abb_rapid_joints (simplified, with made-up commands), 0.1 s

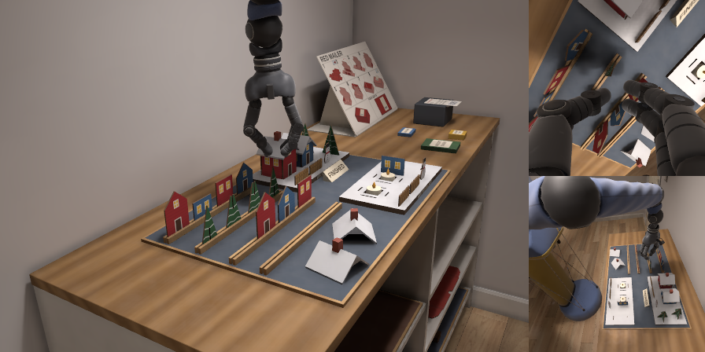R joints 104 23 -116 89 -72 15 -61, 825 -113 153, -6 -3 -100, -81 -58 7, 17, tips 0 -20 176, 15 19 178, -15 19 178. Torso joints 779. Base. Camera 197 791 513, 55 -75 -37, -81 -58 -4
MoveAbsJ [103.5,22.8,-116.3,89.2,-72.4,14.5,-60.7], v10, fine, tool0;
g_MoveTo 16.5;
Set_thumb [0.0,-20.2,176.0];
Set_index [15.2,18.7,177.9];
Set_middle [-15.2,19.0,178.1];
Set_torso [778.8];
Set_base [0.0,0.0,0.0];

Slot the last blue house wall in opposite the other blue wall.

MoveAbsJ [103.3,17.6,-117.5,83.6,-70.5,16.9,-52.2], v300, fine, tool0;
g_MoveTo 16.7;
Set_thumb [0.0,-20.3,176.0];
Set_index [15.2,18.1,177.9];
Set_middle [-15.2,18.7,178.0];
Set_torso [777.5];
